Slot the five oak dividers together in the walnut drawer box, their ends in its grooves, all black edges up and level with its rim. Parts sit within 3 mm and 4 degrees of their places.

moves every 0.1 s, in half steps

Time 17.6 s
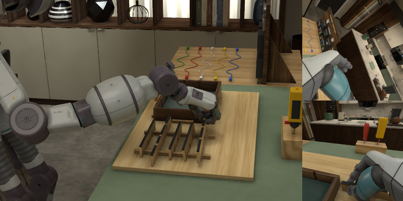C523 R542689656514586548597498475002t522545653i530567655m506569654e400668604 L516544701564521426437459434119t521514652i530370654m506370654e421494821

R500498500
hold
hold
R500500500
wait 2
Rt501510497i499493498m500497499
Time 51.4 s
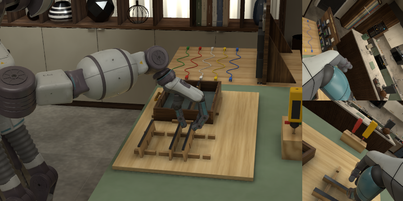C523 R527682629500600500598500479017t521539653i529577654m505577654e401630575 L516544701564521426437459434119t521514652i530370654m506370654e421494821

hold
hold
R501504502499500494500
R498508501498502488500
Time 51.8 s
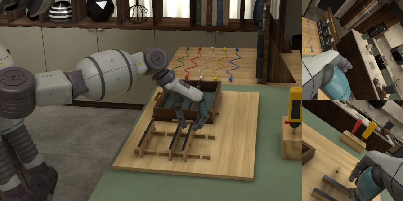C523 R527683629503600499598497479017t521539653i529577654m505577654e400631575 L516544701564521426437459434119t521514652i530370654m506370654e421494821

R494518501496502481500
R493524504495500480500
R495532503497500483500
R498536501
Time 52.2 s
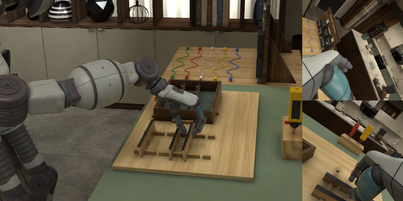C523 R526688629515599497596484479017t521539653i529577654m505577654e395636574 L516544701564521426437459434119t521514652i530370654m506370654e421494821

R500534500500500496500
R501524502499500498500e499506503
R500512500
hold
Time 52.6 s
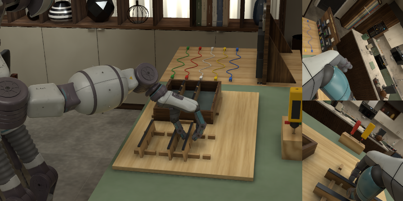C523 R526693629516599496596483479017t521539653i529577654m505577654e394638575 L516544701564521426437459434119t521514652i530370654m506370654e421494821

hold
hold
Rt500501500i500499500m500499500
Rt500504500i500495500m500496500
hold
